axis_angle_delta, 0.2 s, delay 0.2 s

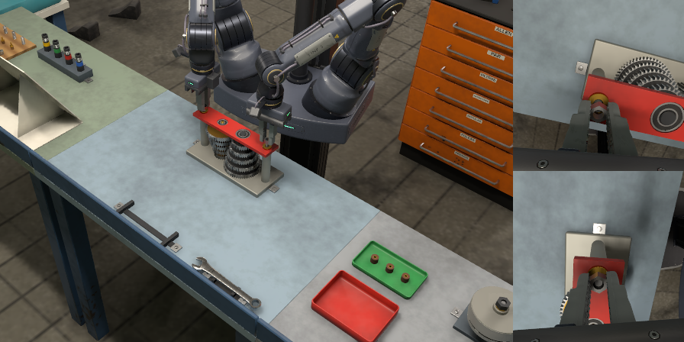R 324 -152 164, -1 0 -100, -100 7 1, 16. L 383 81 172, 0 0 -100, -8 -100 0, 16. Base. Camera 1572 600 1246, -67 -31 -68, -44 90 3

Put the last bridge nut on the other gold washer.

right position: 0.1 0.0 -0.1; gripper: 0.0
left position: 0.0 0.0 -0.8; rotation: -0.56 -0.79 0.27 0.1; gripper: 0.0
base: 0.0 0.0 0.0
